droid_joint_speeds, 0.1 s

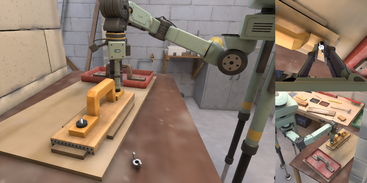R joints 6 108 -79 95 -71 99 52, 586 354 973, 0 0 -100, 65 -76 0, 15. Torso joints 618. Base. Camera 266 811 1169, 42 -82 -38, -88 -47 2

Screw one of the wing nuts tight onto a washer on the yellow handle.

[0.03, 0.20, -0.18, -0.01, 0.18, -0.19, 1.76, 1.00, 0.000, 0.000, 0.000, 0.00]
